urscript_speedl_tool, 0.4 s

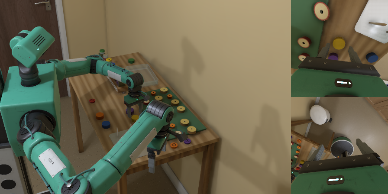R 51 870 907, 0 100 0, -37 0 -93, 110. L -50 1106 1507, -1 100 0, -82 -1 -58, 63. Base. Camera 1154, 0 55 83, 100 -1 0

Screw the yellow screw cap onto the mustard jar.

speedl(in_tool([0.000, 0.000, 0.000, 0.00, 0.00, 0.00]), a=5) # right
rq_move(0) # right
speedl(in_tool([-0.001, -0.003, 0.068, 0.00, 0.00, 0.02]), a=5) # left
rq_move(108) # left
set_base([0.000, 0.000, 0.000])
